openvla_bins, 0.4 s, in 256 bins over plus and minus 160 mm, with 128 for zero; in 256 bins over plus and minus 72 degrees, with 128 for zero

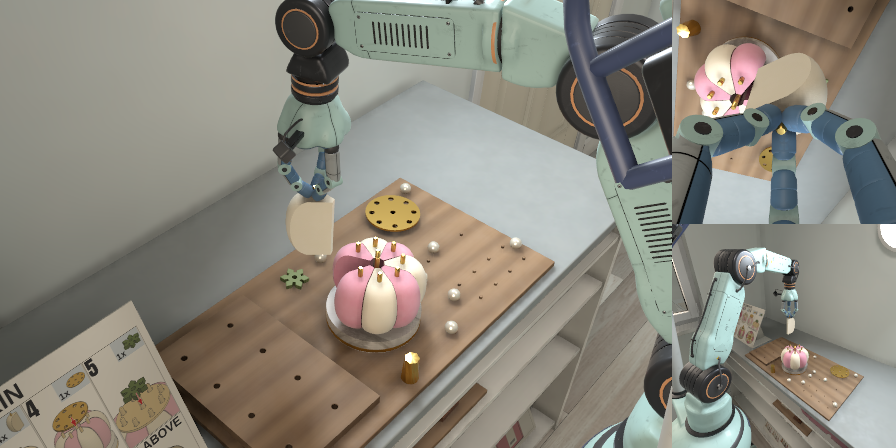R -31 -50 1081, -3 77 64, -60 -53 60, 2, tips 0 -10 146, 6 3 146, -8 5 146. Base. Camera 970, 2 -76 -65

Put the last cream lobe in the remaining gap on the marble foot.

157 157 181 129 97 103 0 128 128 128 129 129 129 128 127 128 128 128 128
